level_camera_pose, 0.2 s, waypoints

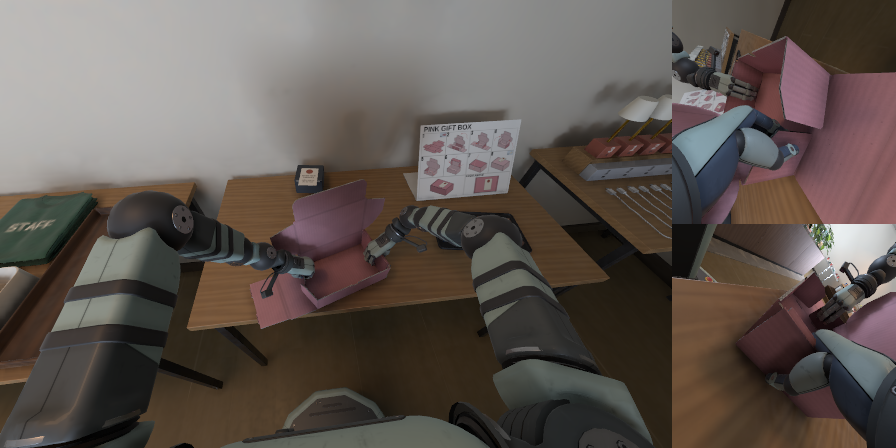R 134 698 426, -5 100 1, -91 -5 -41, 9, tips 13 26 105, 17 47 104, 4 47 105, -10 47 103. L -102 682 364, -8 97 22, -99 -5 -14, 0, tips 13 -33 103, 17 -43 104, 5 -41 104, -10 -45 100. Base. Camera 1517, 0 76 65, 100 0 0
R534674356495600501409495459009t500500500i500500500m500500500r500500500 L474670341492597522401495486000t500500500i500500500m500500500r500500500 B500500500

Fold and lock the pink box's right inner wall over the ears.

R534674356494600500409495459007t500501500i500499500m500499500r500499500 L474671341492597522401495486000t503472485i499516492m499508496r500499500
